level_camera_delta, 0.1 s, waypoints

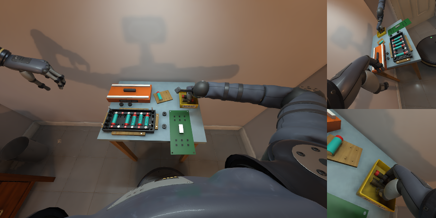R 157 540 452, 1 100 0, 2 0 100, 7, tips 15 31 124, 15 62 126, 7 45 63, -10 42 56, -22 42 51. L -476 331 351, 0 100 0, -95 0 -31, 36, tips 15 -21 125, 24 -72 125, 6 -72 126, -10 -40 66, -22 -39 60. Base. Head -14 55. Camera 564, 0 82 57, 100 0 0

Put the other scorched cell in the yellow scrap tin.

R500503500500500501493t501509498i501491497m500500500r501499501l500500500 L499500500500500500501t500501500r500500499l500500500 B501500500 E502500
